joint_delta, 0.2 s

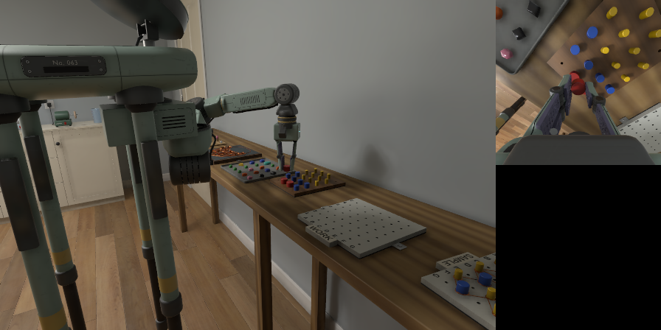R joints -73 105 70 123 66 98 82, 589 51 84, -1 0 -100, 69 -72 -1, 23. Torso joints 582. Base. Camera 6 -788 383, 44 86 -28, 88 -46 -4

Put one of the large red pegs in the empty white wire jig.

R569529510495482474437477 B500500500
